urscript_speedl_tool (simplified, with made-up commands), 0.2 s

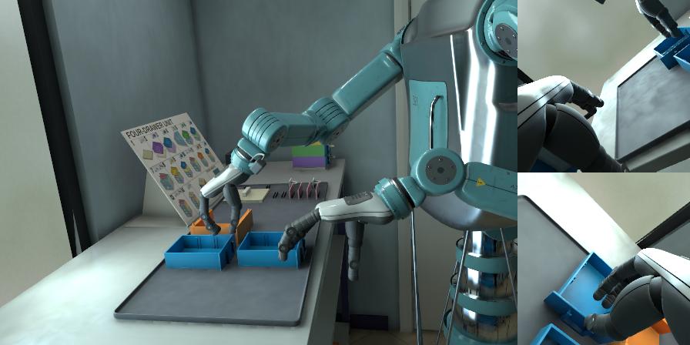R -103 309 823, 0 100 0, -98 0 22, 20, tips 15 29 125, 21 64 126, 4 64 125. L 68 301 613, -42 91 0, 91 42 -2, 96, tips 15 12 123, 21 -106 124, 4 -106 125. Base. Camera 1184, -2 23 97, 100 9 0

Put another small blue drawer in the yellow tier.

right: speedl(in_tool([-0.008, -0.007, 0.094, -0.04, 0.01, -0.05]), a=5)
right: rq_move(202)
right: set_thumb([0.000, 0.000, 0.000])
right: set_index([0.000, 0.000, 0.000])
right: set_middle([0.000, 0.000, 0.000])
left: speedl(in_tool([0.000, 0.000, 0.000, 0.00, 0.00, 0.00]), a=5)
left: rq_move(0)
left: set_thumb([0.000, 0.000, 0.000])
left: set_index([0.000, 0.000, 0.000])
left: set_middle([0.000, 0.000, 0.000])
set_base([0.000, 0.000, 0.00])
